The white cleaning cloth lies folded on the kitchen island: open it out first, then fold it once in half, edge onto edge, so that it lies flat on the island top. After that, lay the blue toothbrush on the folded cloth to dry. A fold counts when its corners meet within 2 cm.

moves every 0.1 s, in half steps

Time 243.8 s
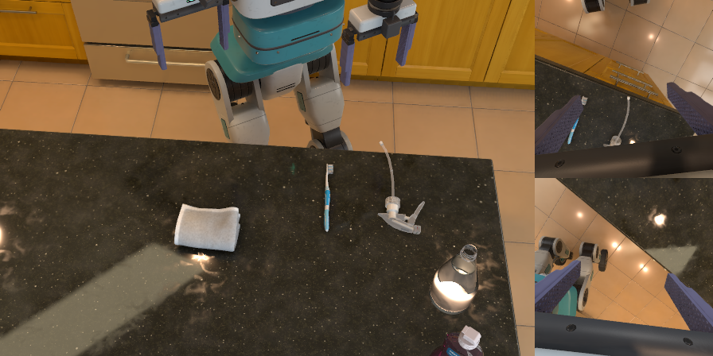C553 R456749517500600500410500456128e398701561 L551761518500600500590500544128e595705577

hold
hold
R504502501501502496500
R513504504505506491500
R521506507510510484500
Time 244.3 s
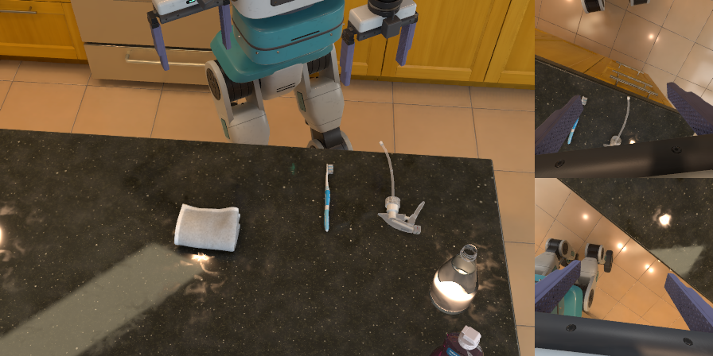C553 R457750518503600501409504458128e397702561 L551761518500600500590500544128e595705577

R530508510513512478500
R538506510516516473500e485522494
R547504513521522468500e485524494
R555498514527526462500e480534489
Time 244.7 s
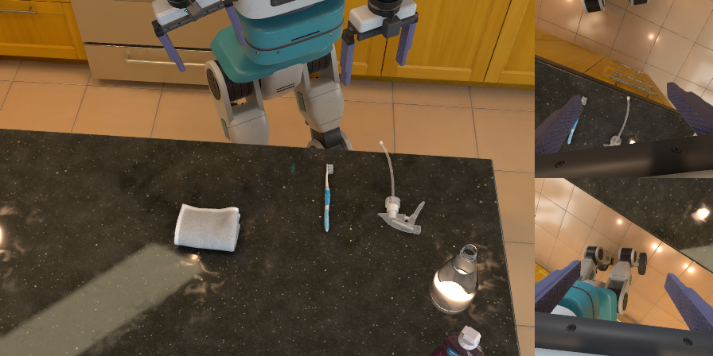C553 R467751520528595514408530475128e394706559 L551761518500600500590500544128e595706577

R561488515532528459500e478540485
R567478512540532455500e477546481
R570466510549536452500e477552479
R571450501557536449500e478558477
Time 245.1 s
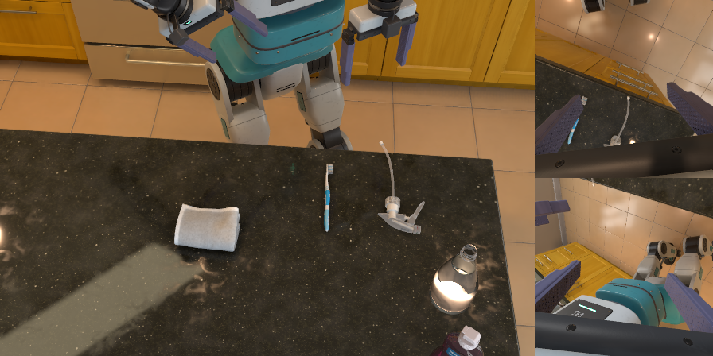C553 R482745523564571530423563513128e389716555 L551761518500600500590500544128e595705577

R568434492565538448500e480566475
R559420479577538448500e484570472
R549410462587534448500e489572469
R538406442598530451500e495574466
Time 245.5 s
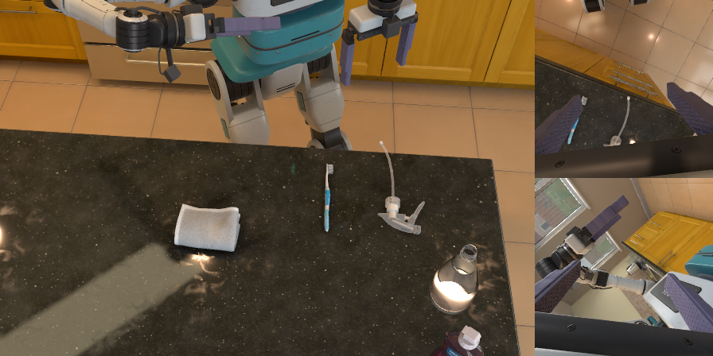C553 R494727516592518536461560570128e386731549 L551761518500600500590500544128e595705577

R524408419608524451500e499580466
R511420397618516452500e506586461
R503440374627508454500e514588459
R502468354633498457500e520584459
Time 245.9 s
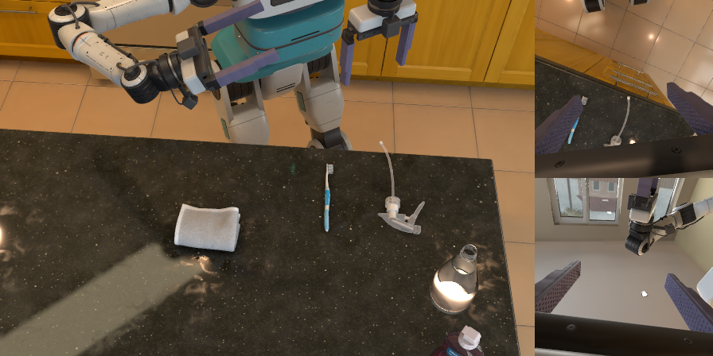C553 R495711492590459514479487597128e387749541 L551761518500600500590500544128e595705578

R506506343637488459500e530582459
R521542343640480460500e538580460
R538576351640474462500e543574463
R561602371634470465500e551568462
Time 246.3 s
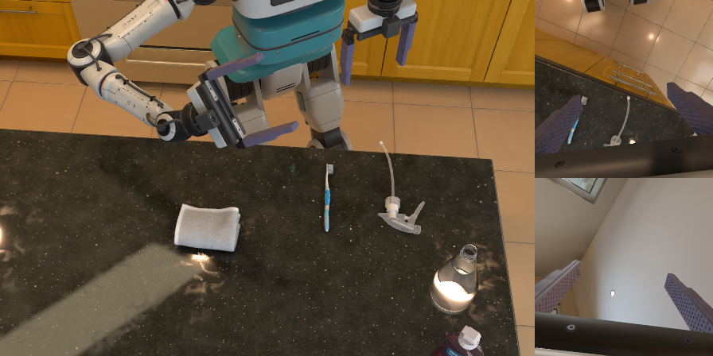C553 R501723459575441471451420535128e395767531 L551761517500600500590500544128e595705578

R588618402629466470500e557564463
R612628436622462477500e560558467
R632628474617458486500e564546466
R649624512611454495500e567534463
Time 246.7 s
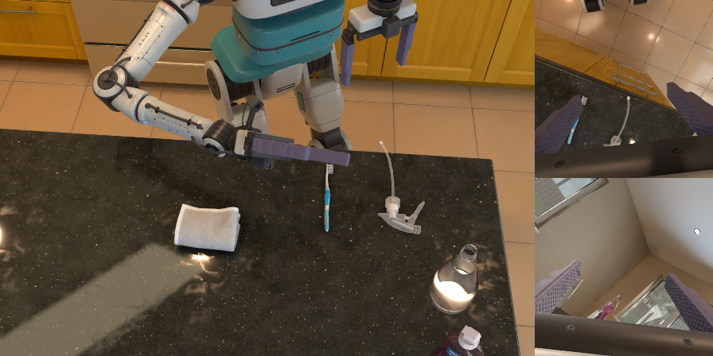C553 R523747447578462451440433456128e409779523 L551761517500600500590500544128e595706577

R655610547602450503500e571522463
R642594569593448512500
R620582573584452520500
R597580564577462529500
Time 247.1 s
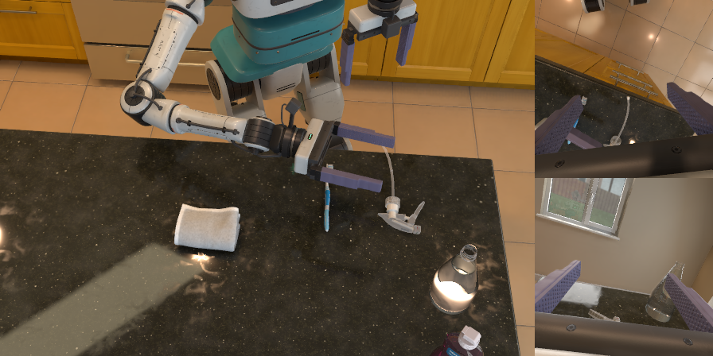C553 R558771462596503473473490404128e425782515 L551761518500600500590500544128e595705577

R572578550574472535500
R545578532571484542500
R522576515566496549500
R502568502560508551500
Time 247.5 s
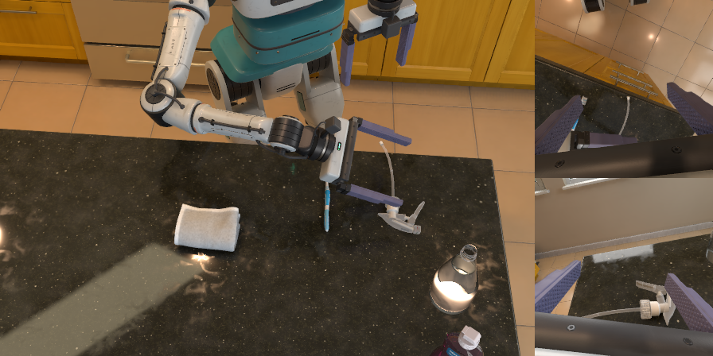C553 R567787468591542493478534409128e438774507 L551761517500600500590500544128e595705577

R485556492555516552500
R470546486548524551500e547436479
R459534484544530550500e542434483
R451520483538534549500
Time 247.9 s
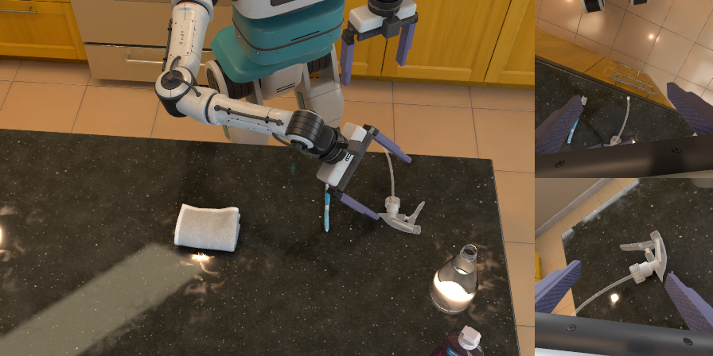C553 R559797465568573499446550432128e448761502 L551761518500600500590500544128e595706577

R447508482532536548500
R443500484527540546500
R440494489523540543500e533444501
R440488493518540540500e527440504
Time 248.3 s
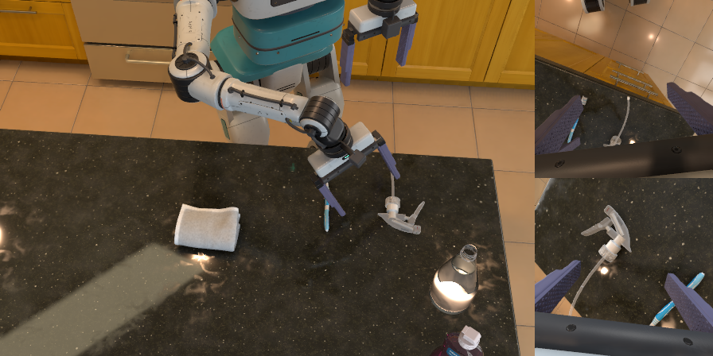C553 R547796462540592500415537463128e456749501 L551761517500600500590500544128e595706577

R443482495514538536500e531446503
R447478498511536535500e528454508
R450478504507532531500e525460506
R456478505504528528500e520462509
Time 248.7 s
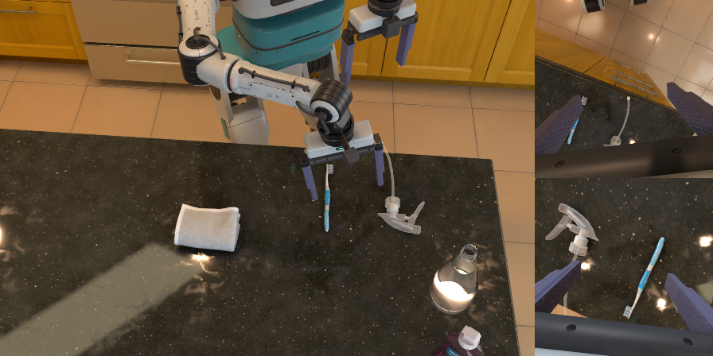C553 R535791462516599500402516489128e461738503 L551761518500600500590500544128e595705577

R460480504504526524500e518464509
R468482505503522520500
R474484504502516516500
R481488505502512512500
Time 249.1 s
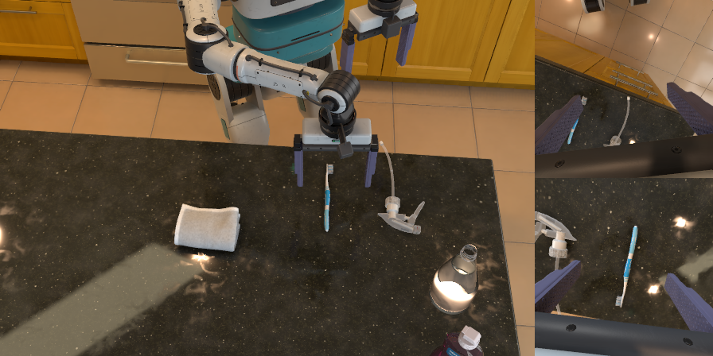C553 R529787463503600500400503505128e465732504 L551761518500600500590500544128e595706577

R486492504499508508500
R494496501499504504500
hold
hold
R500500500
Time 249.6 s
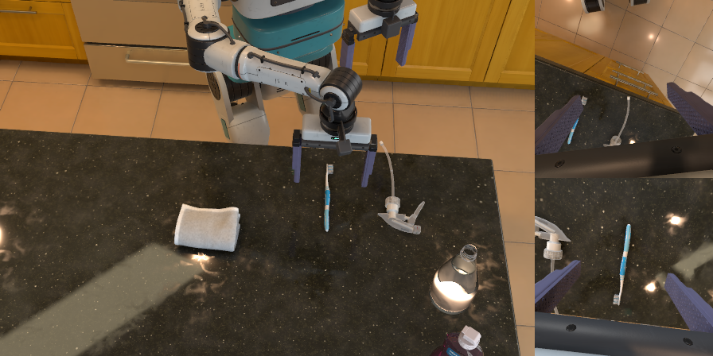C553 R527787463500600500400500508128e466731505 L551761518500600500590500544128e595706577

hold
R500506500500500500493
R500520500
R500532498e495508497
R500540498
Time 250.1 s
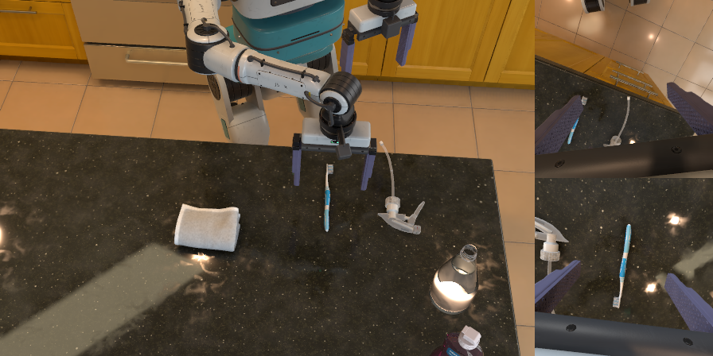C553 R527790463500600500400500508128e465732504 L551761518500600500590500544128e595705577

R500544500
R500546500500498500500
R500544500500498500493
R500546500
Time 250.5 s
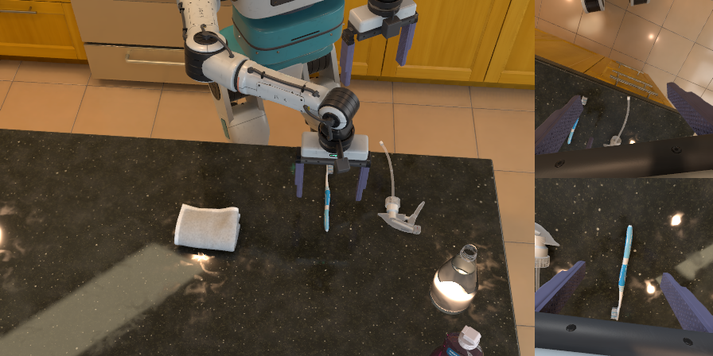C553 R527800463500600500400500507114e464737503 L551761517500600500590500544128e595705577

R500546500500500500493
R500540500
R500530500500500500493
hold
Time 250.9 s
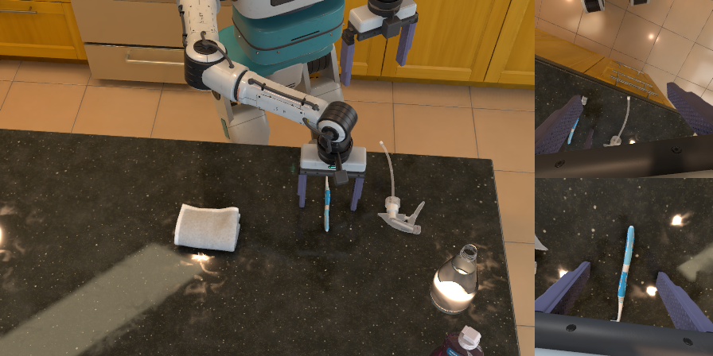C553 R527809463500600500400500507100e463741502 L551761517500600500590500544128e595705577

R500504500500500500493
hold
R500500500500500500493
hold
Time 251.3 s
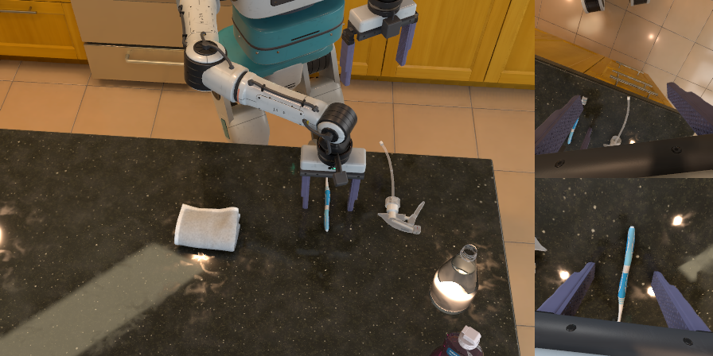C553 R527809463500600500400500507086e463742502 L551761518500600500590500544128e595705577

R500500500500500500493
hold
R500500500500500500493
hold
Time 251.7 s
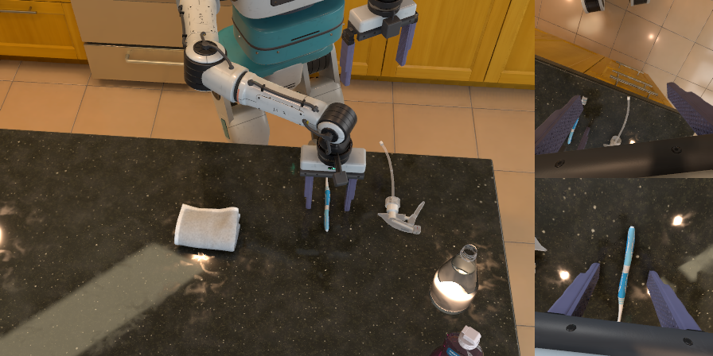C553 R527809463500600500400500507072e463742502 L551761518500600500590500544128e595705577

R500500500500500500493
hold
R500500500500500500493
hold
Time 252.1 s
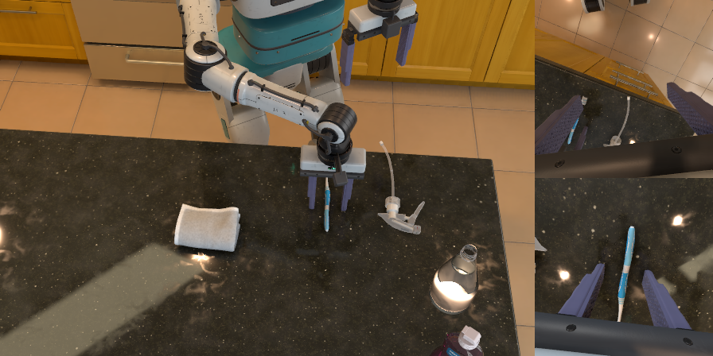C553 R527809463500600500400500507058e463742502 L551761518500600500590500544128e595705577

R500500500500500500493
hold
R500500500500500500493
hold
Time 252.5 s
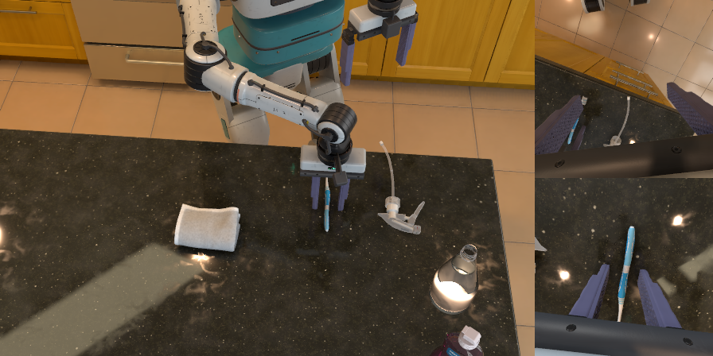C553 R527809463500600500400500507044e463742502 L551761518500600500590500544128e595705577

R500500500500500500493
hold
R500500500500500500493
hold
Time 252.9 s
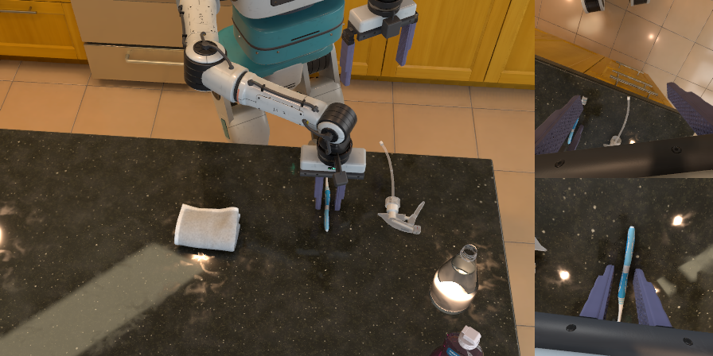C553 R527809463500600500400500507030e463742502 L551761518500600500590500544128e595705577

R500500500500500500493
hold
R500500500500500500493
hold
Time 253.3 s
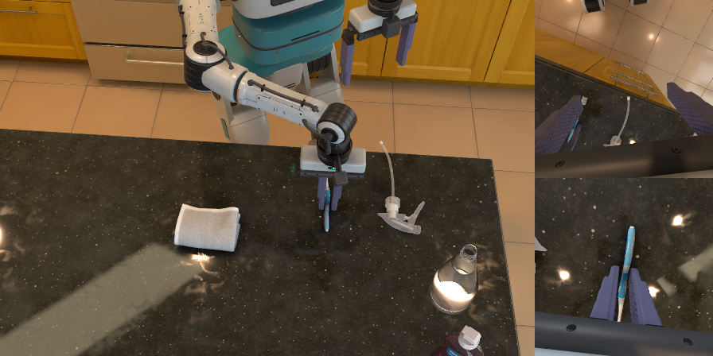C553 R527809463500600500400500507016e463742502 L551761518500600500590500544128e595705577

R500500500500500500494
hold
R500500500500500500497
hold
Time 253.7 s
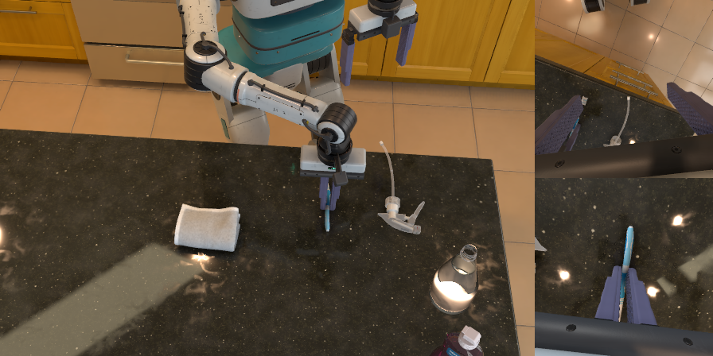C553 R527809463500600500400500507009e463742502 L551761518500600500590500544128e595705577

R500500500500500500497
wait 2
R494482503
R486462504e486474502
R475438508
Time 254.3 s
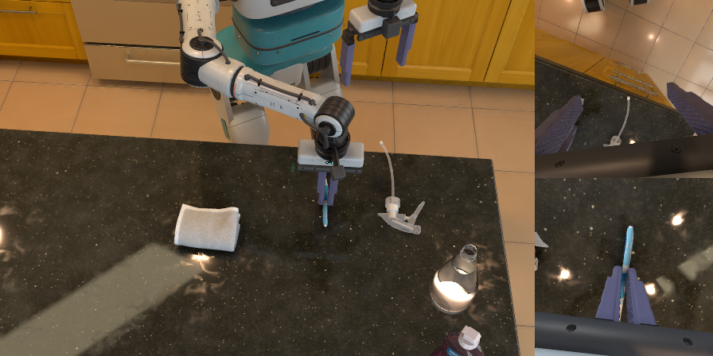C553 R525804464500600500400500507009e462739502 L551761517500600500590500544128e595706577

R461426512
R439432513
R417448513
R403470511
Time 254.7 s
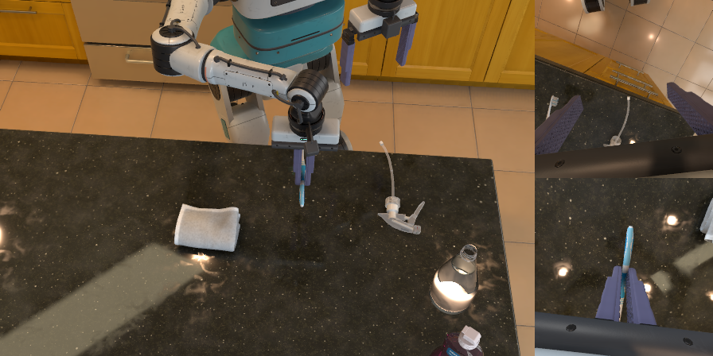C553 R513791466500600499400500507009e448733504 L551761518500600500590500544128e595706577

R398488509e407496514
R394498510e406502520
R395500512e409506526
R395502512
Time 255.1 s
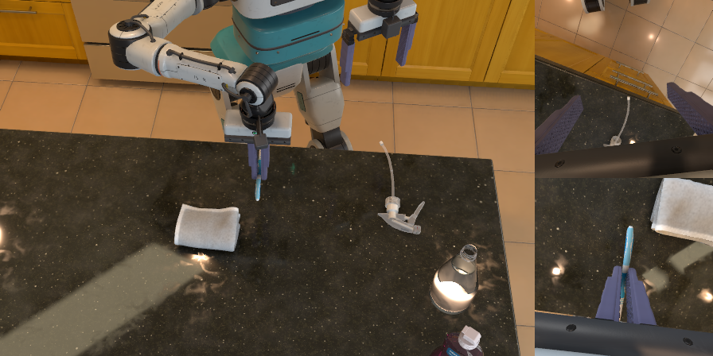C553 R487790469501600499400501507009e427733508 L551761518500600500590500544128e595706577

R396500510
R396500510
R396500510
R394498510
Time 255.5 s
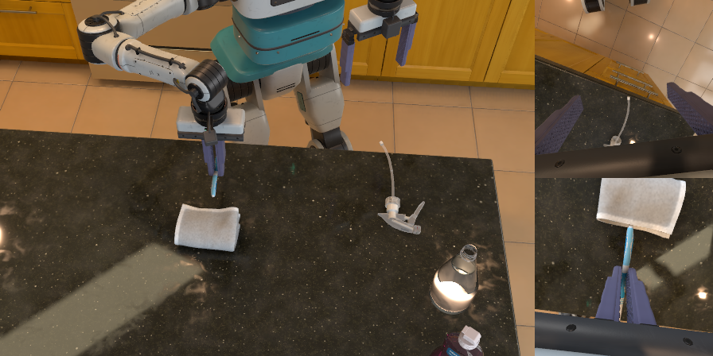C553 R464790472501600500400501507009e409738517 L551761518500600500590500544128e595706577

R394500510
R396504510
R402514509
R416540505
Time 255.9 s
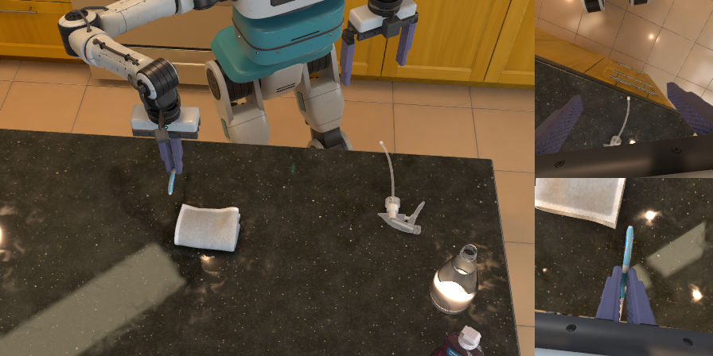C553 R442792474501600500400501507009e396743528 L551761518500600500590500544128e595706577

R435564498
R459568496
R479558497
R494544499
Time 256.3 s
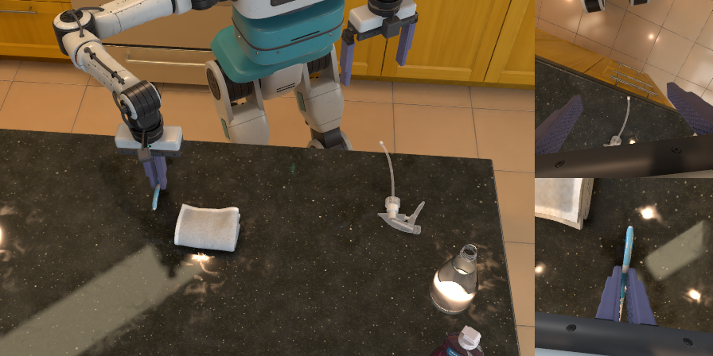C553 R434806474500600500400500507009e391748534 L551761518500600500590500544128e595706577

R498534500
R500518500
R500506500
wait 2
R500498500500500500529
hold
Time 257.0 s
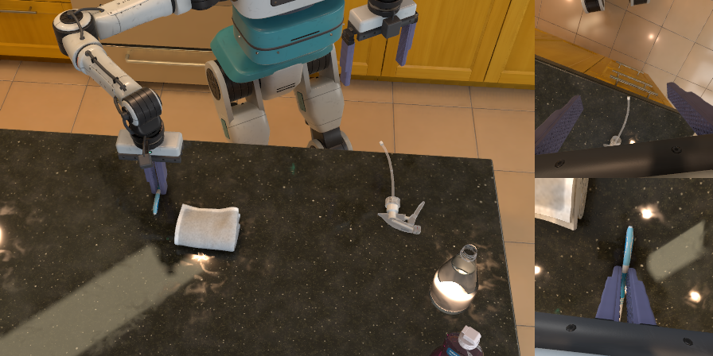C553 R434809474500600500400500507009e391749535 L551761518500600500590500544128e595706577

hold
hold
hold
hold
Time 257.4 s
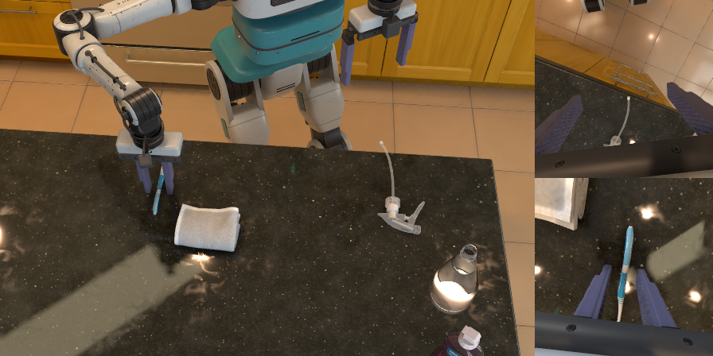C553 R434809474500600500400500507038e391749535 L551761518500600500590500544128e595706577

R500498500
R500482498500504500500
R501462494500508500505
R502444488500514500500
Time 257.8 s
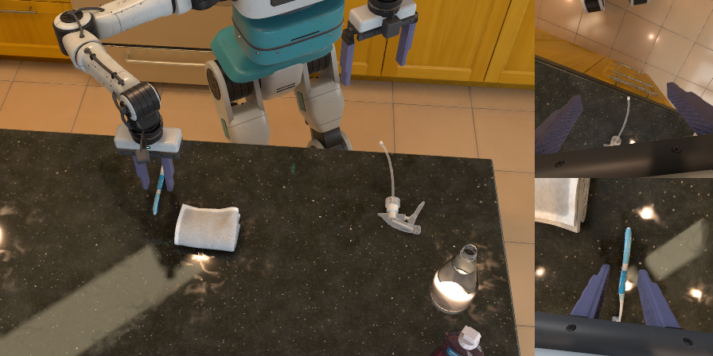C553 R434803473500600500401500511043e391748534 L551761518500600500590500544128e595706577

R503438477500520500500e519478479
R505448467500528500500e524476472
R510466460500534500500e529480467
R511484456500536500500e531484467
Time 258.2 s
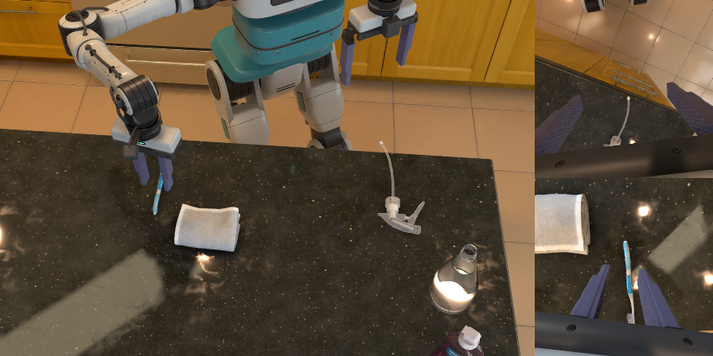C553 R436793465500600500406500533043e396744528 L551761518500600500590500544128e595705577

R511492452500534500500e534480469
R509496452500534500500e534482471
R511496452498536502500e536486470
R511498454498536502500e538492468
